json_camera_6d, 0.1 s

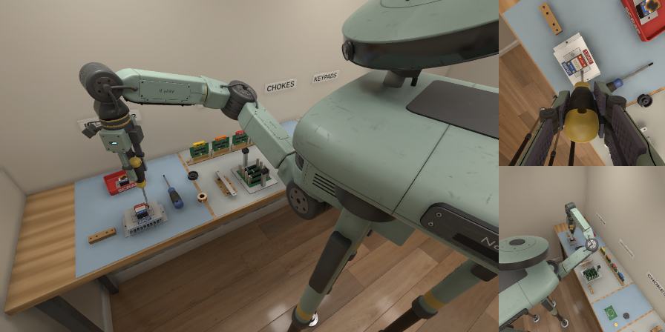R -320 12 641, -3 77 64, -1 -64 77, 30. Base. Camera 637, 3 -77 -64
{"arm": {"position": [-0.320, 0.012, 0.641], "rotation": [-0.999, -0.016, -0.032, -0.014, -0.643, 0.766], "gripper": 0.030}, "base": [0.000, 0.000, 0.000]}

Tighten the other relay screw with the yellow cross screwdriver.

{"arm": {"position": [-0.320, 0.012, 0.641], "rotation": [-0.876, 0.291, -0.385, -0.481, -0.577, 0.659], "gripper": 0.000}, "base": [0.000, 0.000, 0.000]}
